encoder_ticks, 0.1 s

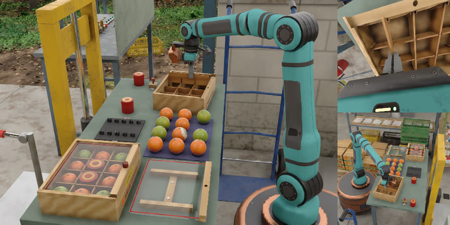R joints 37 6 99 0 75 -36, 586 -390 900, 0 0 -100, 1 100 0, 3. Base. Camera 225 1265 1570, 25 -85 -46, -96 -27 -2
2465,2119,3174,2049,2896,1638,3,0,0,2048

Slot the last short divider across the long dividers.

2465,2124,3193,2049,2872,1638,0,0,0,2048
